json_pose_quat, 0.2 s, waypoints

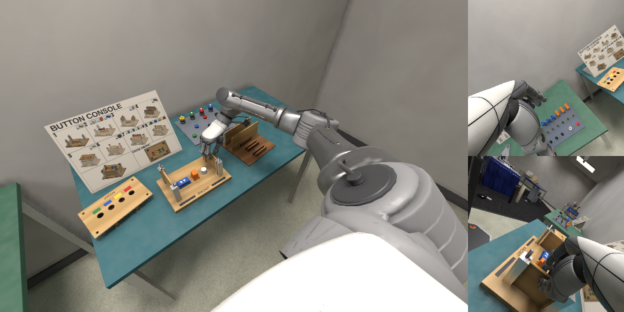R 626 -329 901, -1 17 -99, -8 98 17, 4, tips 17 42 132, 24 63 135, 5 62 133, -11 43 71. L 367 530 1380, 0 0 -100, -100 0 0, 104, tips 9 10 133, 25 -112 135, 7 -113 135, -11 -113 131. Base. Head -38 47. Camera 117 -48 1513, 53 -42 -73, -62 -79 0
{"right": {"position": [0.626, -0.329, 0.901], "rotation": [0.001, 0.043, -0.996, -0.084], "gripper": 0.004, "thumb": [0.017, 0.042, 0.132], "index": [0.024, 0.063, 0.135], "middle": [0.005, 0.062, 0.133], "ring": [-0.011, 0.043, 0.071]}, "left": {"position": [0.367, 0.530, 1.380], "rotation": [0.001, 0.707, -0.708, 0.001], "gripper": 0.104, "thumb": [0.009, 0.010, 0.133], "index": [0.025, -0.112, 0.135], "middle": [0.007, -0.113, 0.135], "ring": [-0.011, -0.113, 0.131]}, "base": [0.000, 0.000, 0.000], "head": [-0.665, 0.821]}

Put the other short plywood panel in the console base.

{"right": {"position": [0.625, -0.328, 0.907], "gripper": 0.008, "thumb": [0.017, 0.039, 0.132], "index": [0.024, 0.067, 0.135], "middle": [0.005, 0.065, 0.133], "ring": [-0.011, 0.044, 0.071]}, "head": [-0.662, 0.821]}
